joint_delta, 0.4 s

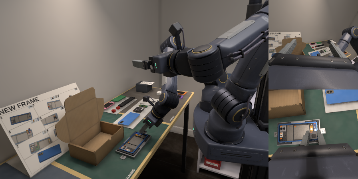R joints -37 66 24 97 93 -66 128, 425 128 62, 57 -15 -81, -25 -97 0, 24. L joints 28 -16 -20 111 67 88 75, 349 315 448, 69 -72 -7, -71 -70 10, 110. Torso joints 553. Camera 243 918 549, 26 -91 -32, -97 -26 -4

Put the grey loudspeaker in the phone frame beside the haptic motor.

R498510497492500500504497 L500500500500500501500500
